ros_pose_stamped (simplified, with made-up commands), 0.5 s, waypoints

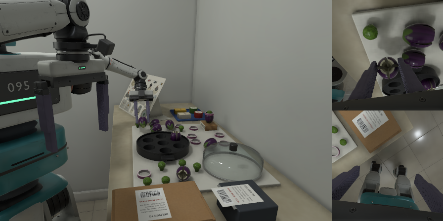R 301 42 257, 0 0 -100, 0 -100 0, 128. L 34 626 72, 37 -40 -84, 74 67 0, 48. Base. Camera 707 -259 455, -49 82 -28, 85 52 2
right_pose: {position: {x: 0.3014, y: 0.0417, z: 0.2574}, orientation: {x: 1.000, y: 0.000, z: 0.000, w: 0.001}}
right_gripper: {position: 0.1280}
left_pose: {position: {x: 0.0337, y: 0.6260, z: 0.0716}, orientation: {x: 0.388, y: 0.877, z: -0.114, w: 0.260}}
left_gripper: {position: 0.0479}
base: {forward: 0.0000, left: 0.0000, turn_left: 0.000}

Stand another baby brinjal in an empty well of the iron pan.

right_pose: {position: {x: 0.3019, y: 0.0409, z: 0.2572}, orientation: {x: 1.000, y: 0.000, z: 0.000, w: 0.000}}
left_pose: {position: {x: 0.1117, y: 0.5980, z: 0.1077}, orientation: {x: 0.414, y: 0.910, z: 0.016, w: -0.028}}
left_gripper: {position: 0.0449}
base: {forward: 0.0000, left: -0.0001, turn_left: 0.000}
